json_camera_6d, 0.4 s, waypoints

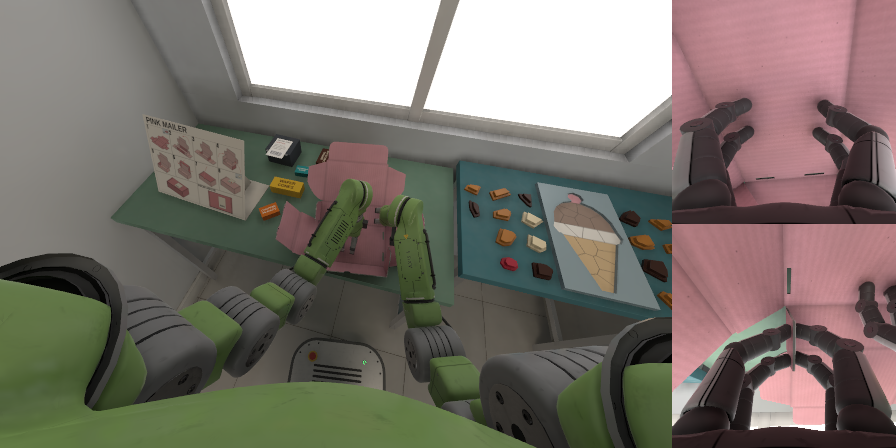R 188 -22 827, 6 2 100, -99 -9 6, 0, tips 18 3 142, 18 16 144, -18 16 144, -18 2 138. L 54 54 846, 0 53 85, 27 -81 51, 72, tips 19 45 147, 18 -44 146, -18 -45 146, -18 44 146. Base. Head 6 58. Camera 1562, 0 -53 -85
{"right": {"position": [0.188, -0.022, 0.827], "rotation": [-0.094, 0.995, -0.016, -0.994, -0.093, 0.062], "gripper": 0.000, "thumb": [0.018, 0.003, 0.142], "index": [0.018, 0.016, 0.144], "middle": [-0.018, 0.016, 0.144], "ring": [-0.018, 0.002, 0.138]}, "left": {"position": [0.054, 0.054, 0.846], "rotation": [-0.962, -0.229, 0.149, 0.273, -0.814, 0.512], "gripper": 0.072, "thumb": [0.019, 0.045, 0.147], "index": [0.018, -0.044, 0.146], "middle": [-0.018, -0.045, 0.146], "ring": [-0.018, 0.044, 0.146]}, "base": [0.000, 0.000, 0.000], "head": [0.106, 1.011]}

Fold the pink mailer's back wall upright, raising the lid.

{"right": {"position": [0.186, -0.014, 0.825], "rotation": [-0.089, 0.994, 0.063, -0.994, -0.093, 0.062], "gripper": 0.000, "thumb": [0.019, 0.023, 0.127], "index": [0.018, -0.002, 0.136], "middle": [-0.018, -0.002, 0.136], "ring": [-0.018, 0.012, 0.132]}, "left": {"position": [0.051, 0.064, 0.857], "rotation": [-0.961, -0.234, 0.146, 0.276, -0.812, 0.515], "gripper": 0.057, "thumb": [0.019, 0.045, 0.147], "index": [0.018, -0.038, 0.147], "middle": [-0.018, -0.041, 0.146], "ring": [-0.018, 0.053, 0.147]}, "base": [0.000, 0.000, 0.000], "head": [0.106, 1.011]}
